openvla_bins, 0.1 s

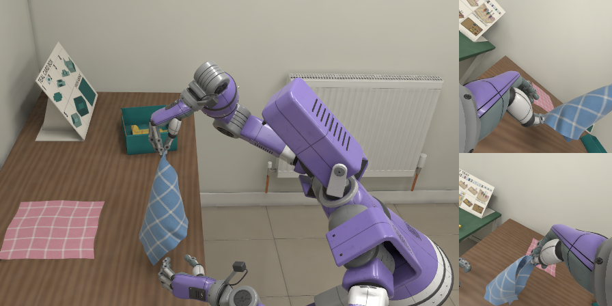R -169 -5 1244, -12 92 37, -98 -7 -16, 0, tips 14 46 125, 23 50 126, 6 51 128, -13 47 122. L -128 270 1213, -35 -37 86, 94 -14 32, 35, tips 15 -22 124, 21 -72 125, 4 -72 125, -13 -72 122. Base. Camera 1051, 6 -84 -54

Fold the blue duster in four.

128 128 128 128 128 128 0 128 128 128 128 128 128 128 128 128 128 128 128 128 128 128 128 128 128 93 128 128 128 128 128 128 128 128 128 128 128 128 128 128 128
